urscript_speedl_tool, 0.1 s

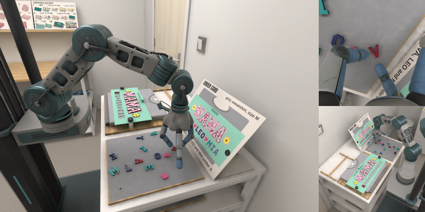R 77 454 504, 0 100 0, 100 0 -1, 24, tips 0 -21 157, 124 0 138, 0 21 158, -124 0 138. Base. Camera 507, 1 49 87, 100 -2 0

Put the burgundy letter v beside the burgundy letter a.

speedl(in_tool([0.022, 0.000, 0.049, 0.00, 0.00, 0.00]), a=5)
rq_move(217)
set_thumb([0.000, 0.000, 0.000])
set_index([0.000, 0.000, 0.000])
set_middle([0.000, 0.000, 0.000])
set_ring([0.000, 0.000, 0.000])
set_base([0.000, 0.000, 0.00])
